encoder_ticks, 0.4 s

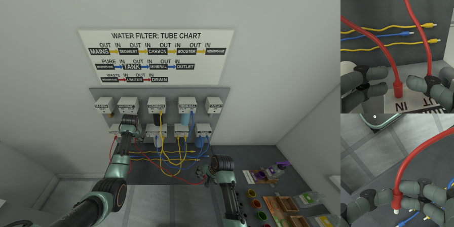R joints -8 -3 114 4 -101 -60, 390 -195 146, 9 13 -99, 49 86 16, 6, tips 0 -13 130, 12 10 131, -12 11 132. L joints 29 -4 78 -11 -97 -98, 605 244 210, 17 14 -98, 11 98 16, 22, tips 0 20 130, 12 -19 131, -12 -19 131. Torso joints 891. Base. Head 0 41. Camera 139 0 861, 75 0 -66, 0 -100 0
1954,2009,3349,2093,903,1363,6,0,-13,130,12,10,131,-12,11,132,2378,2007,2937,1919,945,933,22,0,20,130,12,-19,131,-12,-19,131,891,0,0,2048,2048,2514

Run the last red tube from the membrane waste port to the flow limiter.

1989,2010,3344,2089,853,1296,0,0,5,118,12,-5,122,-12,-5,122,2302,1997,3107,1908,847,916,22,0,20,130,12,-19,131,-12,-19,131,891,0,0,2048,2049,2515
